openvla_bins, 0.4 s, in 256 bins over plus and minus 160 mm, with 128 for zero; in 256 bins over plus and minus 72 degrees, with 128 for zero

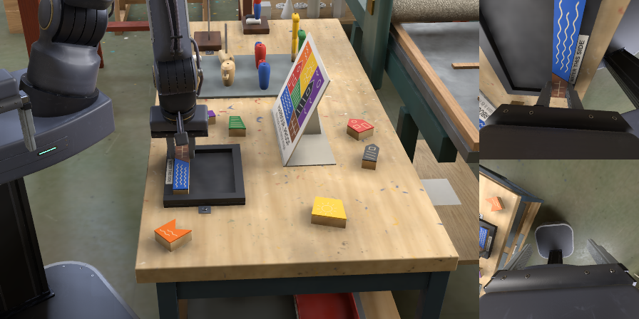R -374 -7 956, 0 84 55, -79 33 -51, 110. L -119 -16 1320, -2 61 79, -100 3 -4, 28. Base. Camera 743, 0 -84 -55

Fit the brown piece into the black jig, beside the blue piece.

128 128 128 128 128 128 255 127 128 128 128 128 127 157 128 128 128
